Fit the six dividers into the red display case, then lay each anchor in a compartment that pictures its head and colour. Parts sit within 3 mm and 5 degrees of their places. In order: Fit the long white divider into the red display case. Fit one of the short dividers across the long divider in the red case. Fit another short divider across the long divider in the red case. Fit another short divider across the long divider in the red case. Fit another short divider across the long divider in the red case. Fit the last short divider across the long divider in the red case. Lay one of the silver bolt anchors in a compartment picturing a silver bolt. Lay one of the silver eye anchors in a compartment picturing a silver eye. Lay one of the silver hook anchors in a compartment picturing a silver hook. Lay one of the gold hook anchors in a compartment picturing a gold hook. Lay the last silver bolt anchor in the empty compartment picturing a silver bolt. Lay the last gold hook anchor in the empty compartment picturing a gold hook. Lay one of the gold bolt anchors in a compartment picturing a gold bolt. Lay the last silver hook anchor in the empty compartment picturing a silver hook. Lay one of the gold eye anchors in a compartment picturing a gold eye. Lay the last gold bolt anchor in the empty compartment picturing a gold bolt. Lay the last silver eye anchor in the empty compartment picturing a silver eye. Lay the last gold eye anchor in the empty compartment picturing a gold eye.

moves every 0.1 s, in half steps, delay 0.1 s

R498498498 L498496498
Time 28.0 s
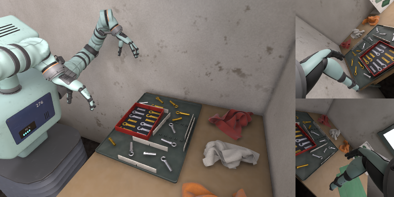C534 R440583373500600500594500467081t513490603i518589604m503590605e410532307 L471577473500600500406500533081t513510603i520411604m505411605e408582516

hold
Li501500500
Lm501500500
R496496499 Li502500500m502500500
hold
L496496499
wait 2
R498498498 L498498498i500501500
R499498494500502500500 L501502494t500494501i500509501m500506500
R502498488500504500500 L508510485t500489501i500514501m500512500
R509498476500508500500 L520524469500502500500t500488501i500514501m500512500
R513496466500512500500 L530538455t500488500i500512500m500512500
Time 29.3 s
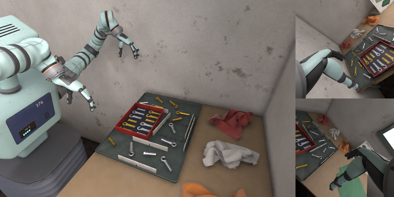C534 R441583372500600500594500465081t513490603i518589604m503590605e410532305 L473579471500600500406500533069t513503605i520422605m505419605e410582516

R516498459500514500500 L537546448500502498500t500489500i500511500m500512500
R518498457500514498500 L538548446500502498500t500488500i500510500m500512500
R515498455500514498500 L540550443500504498500t500488500i500512500m500512500
R514496455500514500500 L540552443t500489500i500511500m500512500
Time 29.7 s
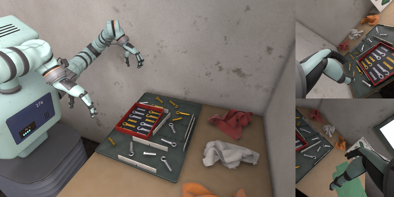C534 R445583363500600500589500455081t513490603i518589604m503590605e407533300 L482590460500600500406499535042t513489605i520436606m505433605e415580514

R511496454500514500500 L540552443500502498500t500490500i500506500m500510500
R509498454500516500500 L540550443t500495500i500504500m500505500
R509498454500516500500 L540550443500504498500t500496500m500503500
R509496452500514498500 L540552443t500498499i500503499m500502499
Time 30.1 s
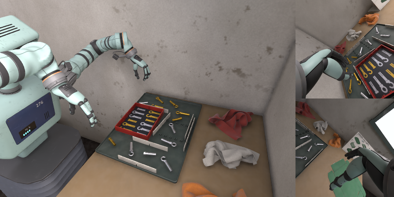C534 R448583353499600501584501445081t513490603i518589604m503590605e404534294 L491602448500600501407499537022t513479605i520445606m505444605e423573509

R507496452498514498500 L540552443498502498500t501491497i499505498m500505498
R505498453498516500500 L540550443498502498500t500498500i500501500m500501500
R505498453500516500500 L540550443t500494499i500502500m500503500
R503498453500514500500 L540550443500504498500t501490498i500504499m500504499
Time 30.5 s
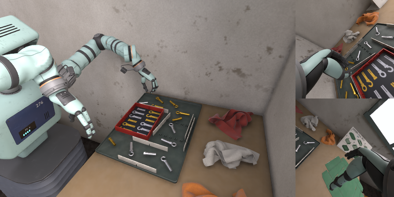C534 R451583343500600500577500436081t513490603i518589604m503590605e401534289 L501614436499600501408499539014t513474604i519448605m505447605e433562499

R501496455500514500500 L539548448t500502501i500498501m500498501
R500496460500512500500 L533544453498502498500i500496501m500497501e550480440
R498496472500508498500 L523530466
R498498484498506498500 L513516480
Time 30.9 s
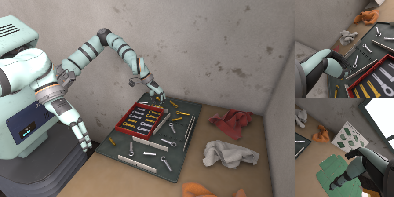C534 R452583334500600501570501429081t513490603i518589604m503590605e397535285 L509625425499600501409499541014t513473604i520447606m505446605e443556487

R497498494 L505504491
hold
hold
hold
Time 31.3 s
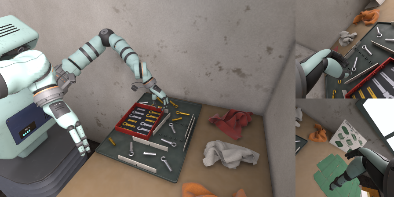C534 R452583332500600500569500428081t513490603i518589604m503590605e397535285 L511627423500600500409500541017t513475605i520445606m505446605e444556486

hold
hold
R496496499 L496494499
R493494497 L494492499
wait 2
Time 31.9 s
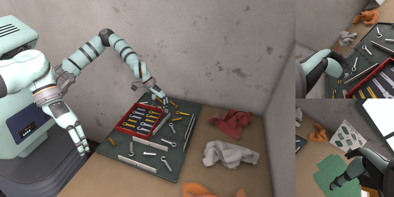C534 R451583332500600500569500428081t513490603i518589604m503590605e396535285 L510626423500600500409500541017t513475605i520445606m505446605e444556486

L498496498
hold
L498496500
L501490510502498498500
L507480531503494495500
L510470555505490493500
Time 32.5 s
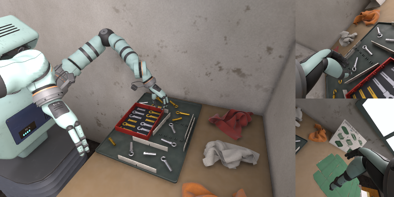C534 R451583332500600500569500428081t513490603i518589604m503590605e396535285 L511625425501600501408501539017t513475605i520445606m505446605e442556488

L512464577505484491500e467506537
L510460594504480489500e460512544
L507466602505476491500e457528551
L501478603503476493500e461546552
